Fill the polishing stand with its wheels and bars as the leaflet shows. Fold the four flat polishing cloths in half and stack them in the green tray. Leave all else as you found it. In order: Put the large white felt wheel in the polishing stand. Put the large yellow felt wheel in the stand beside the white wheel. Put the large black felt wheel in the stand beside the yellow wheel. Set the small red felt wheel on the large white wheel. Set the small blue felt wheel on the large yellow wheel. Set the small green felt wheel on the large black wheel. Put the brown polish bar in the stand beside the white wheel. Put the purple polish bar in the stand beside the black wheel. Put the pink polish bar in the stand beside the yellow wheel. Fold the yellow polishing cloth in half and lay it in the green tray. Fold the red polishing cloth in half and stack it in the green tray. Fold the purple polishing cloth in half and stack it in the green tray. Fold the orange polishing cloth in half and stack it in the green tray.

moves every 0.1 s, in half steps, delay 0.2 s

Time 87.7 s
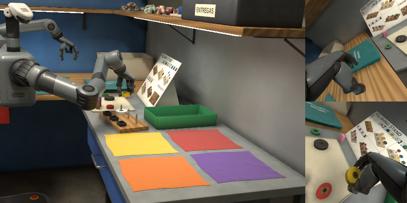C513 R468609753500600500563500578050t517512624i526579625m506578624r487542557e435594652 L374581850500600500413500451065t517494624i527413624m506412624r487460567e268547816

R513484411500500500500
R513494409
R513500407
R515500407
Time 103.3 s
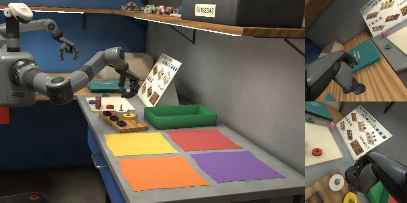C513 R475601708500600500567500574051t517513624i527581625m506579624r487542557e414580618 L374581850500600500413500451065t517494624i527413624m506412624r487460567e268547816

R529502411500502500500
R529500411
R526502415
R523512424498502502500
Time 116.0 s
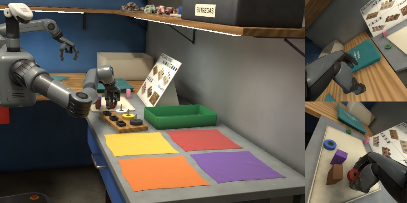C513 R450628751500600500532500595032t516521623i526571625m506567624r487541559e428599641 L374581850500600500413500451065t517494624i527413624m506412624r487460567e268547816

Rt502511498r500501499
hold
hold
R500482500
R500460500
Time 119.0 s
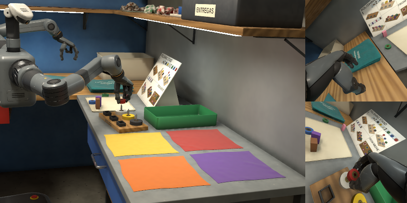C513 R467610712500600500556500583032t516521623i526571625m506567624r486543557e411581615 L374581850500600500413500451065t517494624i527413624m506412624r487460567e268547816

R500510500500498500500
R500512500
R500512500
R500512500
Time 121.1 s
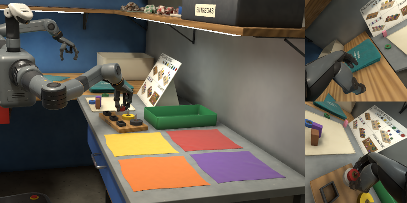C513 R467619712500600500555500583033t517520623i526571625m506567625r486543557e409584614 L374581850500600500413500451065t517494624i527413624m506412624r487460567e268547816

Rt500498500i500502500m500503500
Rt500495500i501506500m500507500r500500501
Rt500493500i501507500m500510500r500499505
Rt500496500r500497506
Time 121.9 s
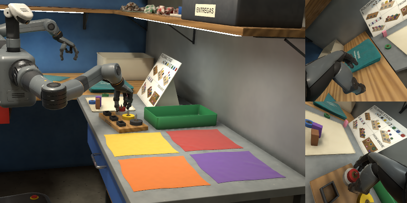C513 R467619712500600500555500583050t517513624i527580625m506579625r487540563e409584614 L374581850500600500413500451065t517494624i527413624m506412624r487460567e268547816

hold
R500480500
R498460502
R493440511498498500500
R483430524498494500500
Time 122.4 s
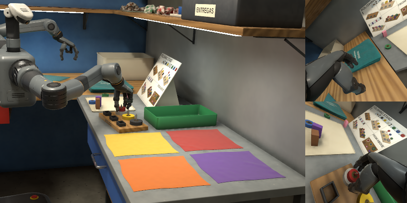C513 R467618712500600500555500583050t517513624i527580625m506580625r487540566e409584614 L374581850500600500413500451065t517494624i527413624m506412624r487460567e268547816

R469444543500488500500
R456468561500482500500
R451486571500480500500
R449496574500480500500
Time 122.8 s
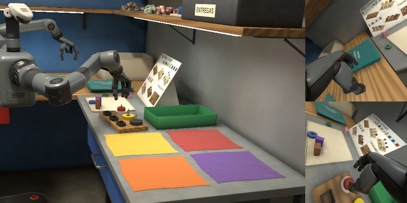C513 R463605717500600499551500586050t517513624i527580625m506580625r487540566e414581618 L374581850500600500413500451065t517494624i527413624m506412624r487460567e268547816

R449500574500480500500
R449500572502480500500
R449502572502480500500
R449502572500480500500
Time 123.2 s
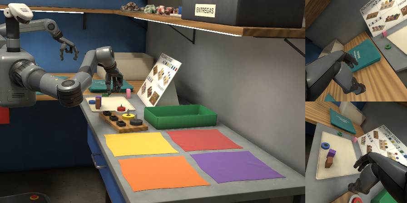C513 R452603732501600499538501593050t517513624i527580625m506580625r487540566e423584627 L374581850500600500413500451065t517494624i527413624m506412624r487460567e268547816

R449500572500480500500
R449500574502480502500
R449500572502480500500
R449500572500480500500
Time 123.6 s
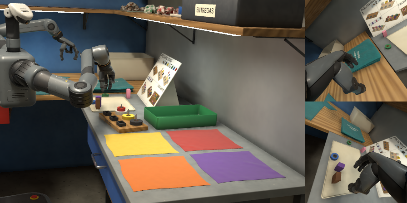C513 R441603748501600499523501597050t517513624i527580625m506580625r487540566e431588641 L374581850500600500413500451065t517494624i527413624m506412624r487460567e268547816

R447506572500480500500
R452514569502482500500
R461530554502486500500
R473544537502490500500
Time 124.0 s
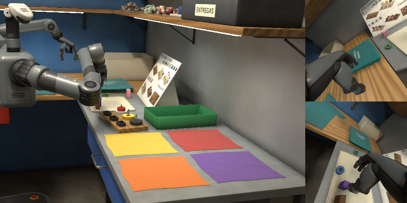C513 R430604764501600499509501600050t517513624i527580625m506580625r487540566e437590657 L374581850500600500413500451065t517494624i527413624m506412624r487460567e268547816

R485544520502494500500
R495534505
R500518500
R500506498500500500500
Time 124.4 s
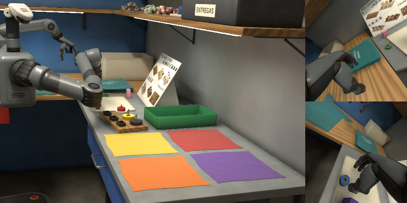C513 R423612773500600499500501600050t517513624i527580625m506580625r487540566e438594665 L374581850500600500413500451065t517494624i527413624m506412624r487460567e268547816

R500500500
hold
R500502500
R500508500
R500518498
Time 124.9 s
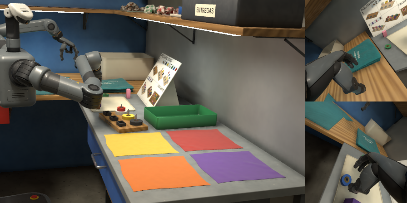C513 R423614773500600500500500600050t517513624i527580625m506580625r487540566e437595665 L374581850500600500413500451065t517494624i527413624m506412624r487460567e268547816

R500530498
R498538498
R498544500
R498542500500498500500
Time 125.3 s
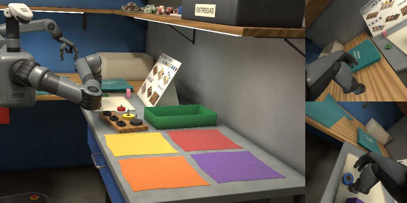C513 R423619773500600500500500600050t517513624i527580625m506580625r487540566e436597664 L374581850500600500413500451065t517494624i527413624m506412624r487460567e268547816

R500532498
R500518498
R500508500
hold
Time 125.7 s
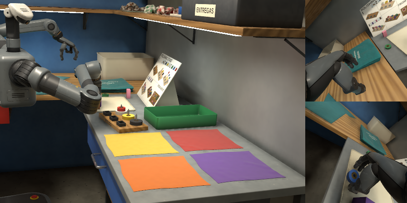C513 R423627772500600500499500600050t517513624i527580625m506580625r487540566e435601662 L374581850500600500413500451065t517494624i527413624m506412624r487460567e268547816

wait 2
Rt500505500i500495500m500495500
hold
Rt500505500i500495500m500494500
Rt500504500i499494500m500494500
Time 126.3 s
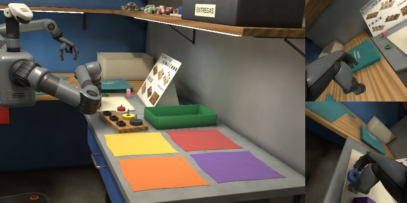C513 R423628772500600500499500600049t517514624i527580625m506579625r487540566e435601662 L374581850500600500413500451065t517494624i527413624m506412624r487460567e268547816

Rt500504500i499494500m500494500
Rt500504500i499494500m500494500
Rt500501500i500498500m500494500
Rt500499500m500494500
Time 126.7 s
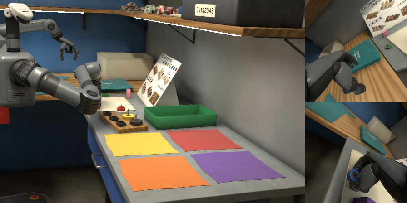C513 R423628772500600500499500600036t517519624i526572625m506571625r487540566e435601662 L374581850500600500413500451065t517494624i527413624m506412624r487460567e268547816

Rt501504499i500496499m500498499
Rt501512498i499493498m500497498r500500498
Rt501515498r500500497
Rm500496498
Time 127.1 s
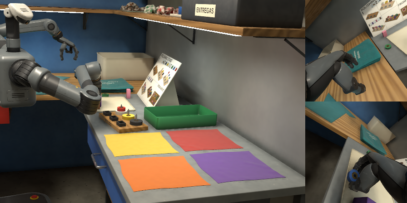C513 R423628772500600500499500600034t517518624i526570625m506567625r487540566e435601662 L374581850500600500413500451065t517494624i527413624m506412624r487460567e268547816

Rt501513498i499493499r500500497
Rr500500497
Rm500494498
Ri499492498r500500497
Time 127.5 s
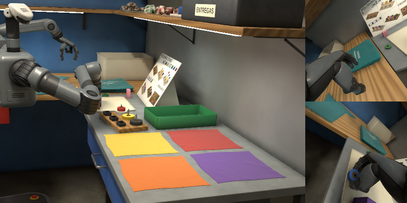C513 R423628772500600500499500600032t516521624i526570625m506568624r487540563e435601662 L374581850500600500413500451065t517494624i527413624m506412624r487460567e268547816

Rt501513497
R500490500t501514497i499491498r500501497
R500472500
R500448498t502515497r500501498
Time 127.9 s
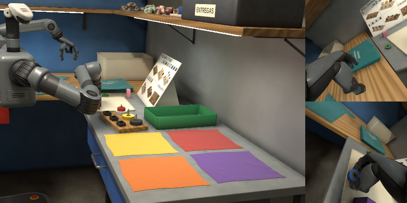C513 R423627772500600499499501600032t516520624i526570625m506567624r487540560e435601662 L374581850500600500413500451065t517494624i527413624m506412624r487460567e268547816

R500428498r500501498
R505418491500502500500m500494498
R513418479500504500500r500501499
R525432461500508502500t502516497i499491498
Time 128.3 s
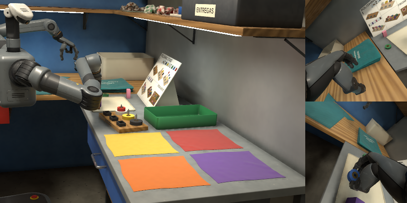C513 R423615772500600500499500600031t516521623i526570625m506567624r487542557e436597663 L374581850500600500413500451065t517494624i527413624m506412624r487460567e268547816

R537454444500512502500m500493498r500501500
R544476433500514500500i499490498
R547490427500516500500
R547498427500516500500
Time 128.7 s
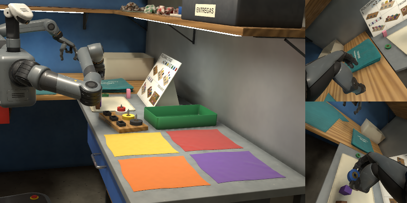C513 R428603764500600500505500600031t516521623i526570625m506567624r486543556e437590658 L374581850500600500413500451065t517494624i527413624m506412624r487460567e268547816

R549500427500516500500e469484426
R549500427500514500500
R547500425498514500500
R547500427498516500500
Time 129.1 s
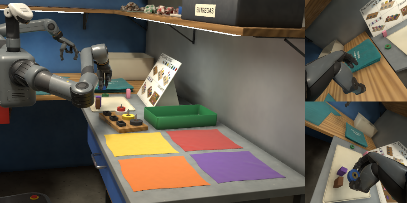C513 R439602749500600501517499599031t516521623i526570625m506567625r486543556e432588642 L374581850500600500413500451065t517494624i527413624m506412624r487460567e268547816

R549500427500516500500
R549500427500516500500
R547500425498516500500
R547500425498516500500
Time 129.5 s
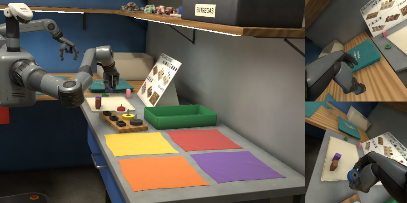C513 R451602731500600501529499596031t516521623i526570625m506567625r486543556e423585627 L374581850500600500413500451065t517494624i527413624m506412624r487460567e268547816

R547500427500516500500
R549500427500516500500
R547502427500516500500
R547502425498516502500
